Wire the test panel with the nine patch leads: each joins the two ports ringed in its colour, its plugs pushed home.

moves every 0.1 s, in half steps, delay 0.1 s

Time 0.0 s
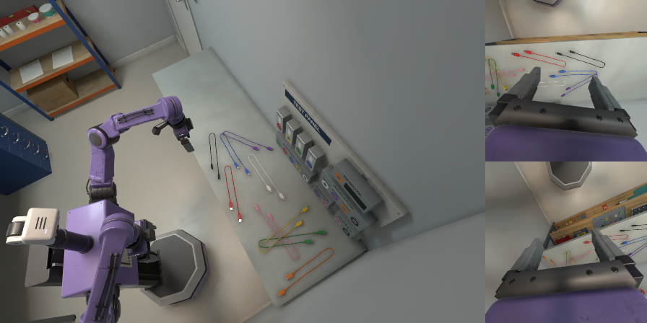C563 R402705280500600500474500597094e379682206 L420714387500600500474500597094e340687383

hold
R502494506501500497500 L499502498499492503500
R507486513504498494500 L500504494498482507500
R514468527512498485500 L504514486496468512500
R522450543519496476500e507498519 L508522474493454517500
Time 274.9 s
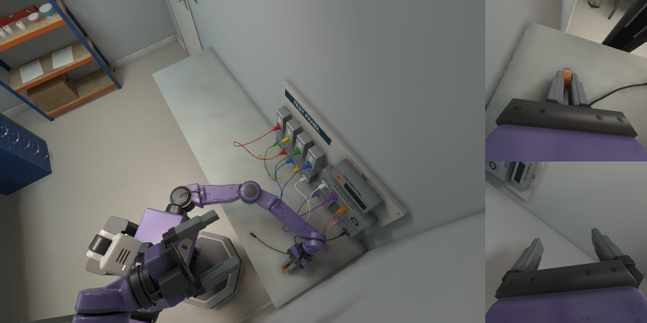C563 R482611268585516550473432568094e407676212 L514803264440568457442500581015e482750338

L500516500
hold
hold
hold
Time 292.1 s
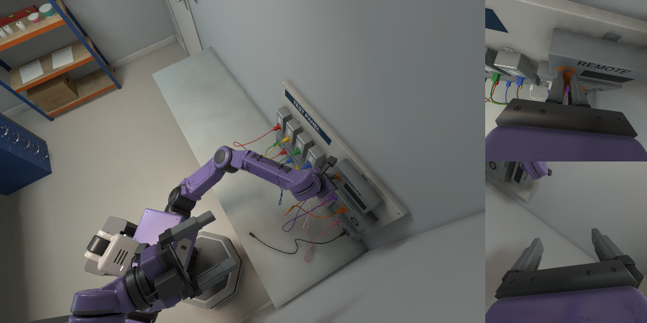C563 R481610267585516550472432568094e407676212 L561707332562570534548499413015e465705357

L521502512
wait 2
L522502514504502492500
L522504514506504492500
L524504515
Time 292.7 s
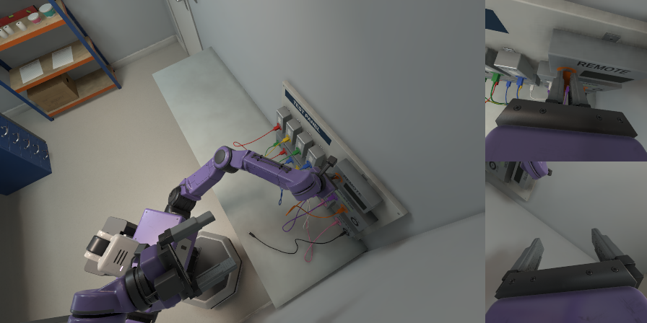C563 R481610267585516550472432568094e407676212 L561707332563570534548499412015e466705357

L524504515506502492500
hold
L525506517
hold
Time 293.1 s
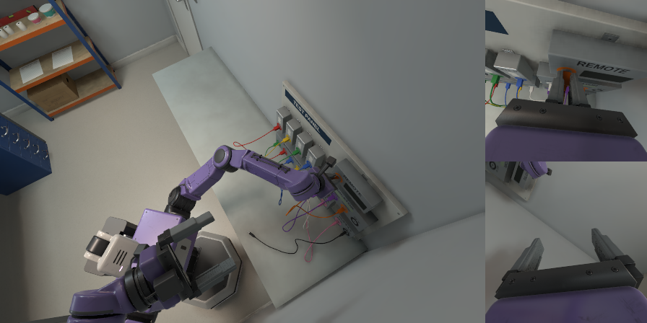C563 R480610267585515550472432568094e407676212 L561706332564568534547499412015e465705358

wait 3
L527506518
L530506519
L533508520
L533508520
L533508522
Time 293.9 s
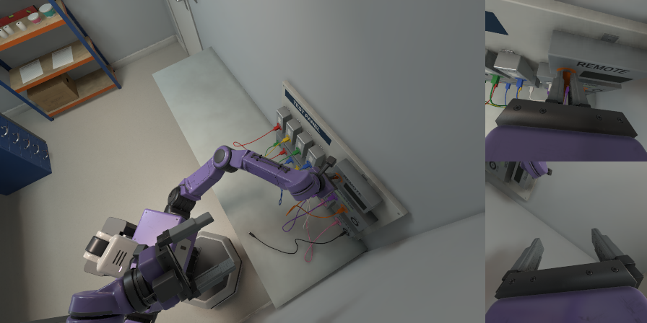C563 R480610267585515550472432568094e407676212 L561706332564568534547499412015e465705358

hold
L533508522
hold
hold
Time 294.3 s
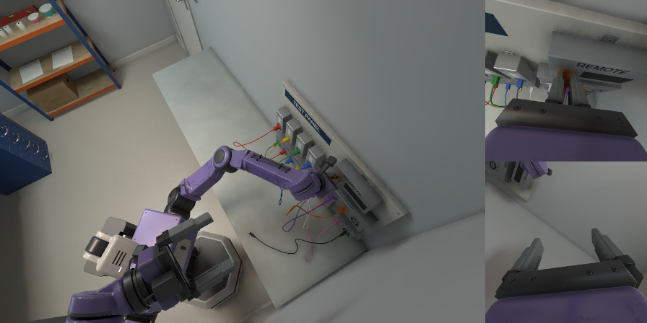C563 R480610267585515550472432568094e407676212 L562706332564568534547500412015e466705358

hold
L522508515
L514508510
L506506504
L498506501
L498506501
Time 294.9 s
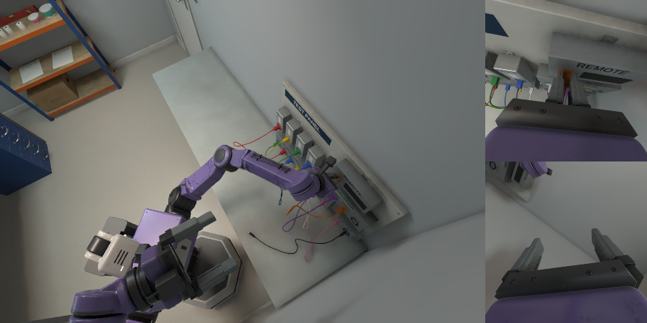C563 R481611267585516550472432568094e407676212 L562706332566567535547500412015e465705359

hold
hold
hold
hold
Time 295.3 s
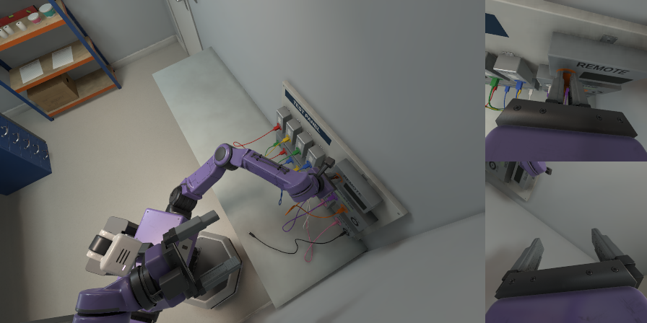C563 R482611268585516550473432568094e407676212 L562706332567565535547500412015e465705360

L500500500500500500500
hold
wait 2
L500500500500500500512
hold
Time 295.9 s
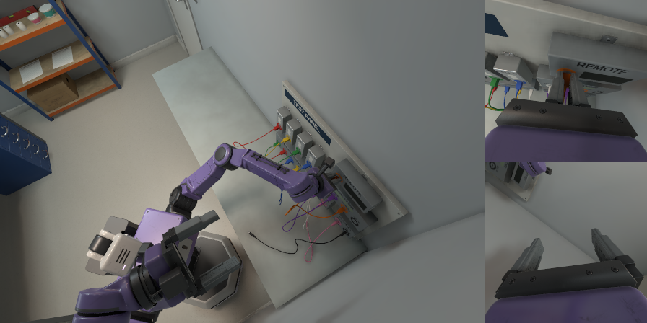C563 R482611268585516550473432568094e407676212 L562706332567565535547500412015e464705360

hold
hold
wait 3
L496502499
L492504496501500497500
